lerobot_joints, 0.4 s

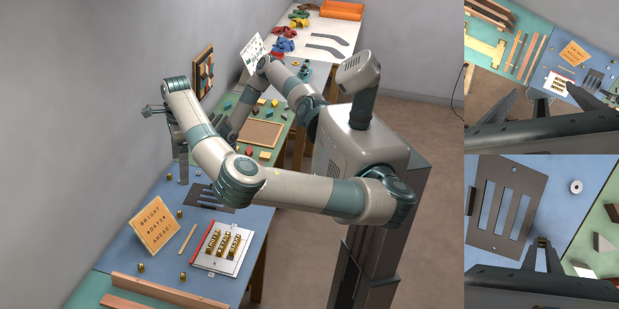R joints 24 92 -82 101 -103 33 -147, 264 -651 27, 0 1 -100, -29 -96 -1, 19. L joints 107 1 -80 78 105 -103 80, 569 -103 544, 0 0 -100, 0 -100 0, 128. Torso joints 935. Base. Camera 729 989 1359, -23 -79 -57, -96 26 3
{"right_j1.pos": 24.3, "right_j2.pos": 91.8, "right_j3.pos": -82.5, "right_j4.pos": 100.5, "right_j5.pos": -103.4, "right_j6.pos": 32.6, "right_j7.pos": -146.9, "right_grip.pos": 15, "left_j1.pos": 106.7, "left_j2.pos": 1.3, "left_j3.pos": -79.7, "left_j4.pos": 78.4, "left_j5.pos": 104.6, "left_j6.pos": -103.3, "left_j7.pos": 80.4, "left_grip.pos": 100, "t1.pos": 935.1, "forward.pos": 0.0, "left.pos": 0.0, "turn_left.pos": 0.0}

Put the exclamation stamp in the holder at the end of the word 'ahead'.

{"right_j1.pos": 25.2, "right_j2.pos": 95.4, "right_j3.pos": -80.9, "right_j4.pos": 104.5, "right_j5.pos": -102.2, "right_j6.pos": 34.9, "right_j7.pos": -146.7, "right_grip.pos": 0, "left_j1.pos": 106.7, "left_j2.pos": 1.3, "left_j3.pos": -79.7, "left_j4.pos": 78.6, "left_j5.pos": 104.6, "left_j6.pos": -103.3, "left_j7.pos": 80.5, "left_grip.pos": 100, "t1.pos": 935.1, "forward.pos": 0.1, "left.pos": -0.1, "turn_left.pos": 0.0}
